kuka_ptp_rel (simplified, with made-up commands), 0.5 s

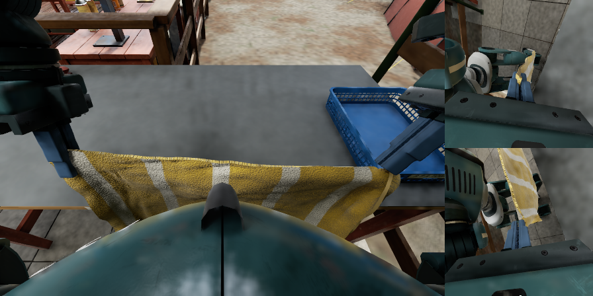R joints 98 82 -75 128 -37 95 -19, 239 -226 1039, -35 51 -79, 87 -13 -47, 3. L joints 112 61 -91 128 -46 106 -17, 245 221 1017, -42 0 -91, 91 0 -42, 3. Torso joints 321. Base. Head 0 52. Camera 104 0 1242, 62 0 -79, 0 -100 0

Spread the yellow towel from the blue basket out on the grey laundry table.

R: PTP_REL {A1 -1.76, A2 -3.00, A3 -1.03, A4 -3.78, A5 -2.79, A6 -0.04, A7 -0.20}
R: GRIP(0.0)
L: PTP_REL {A1 -1.92, A2 -1.60, A3 -0.60, A4 -3.41, A5 -2.70, A6 0.25, A7 -2.27}
L: GRIP(0.3)
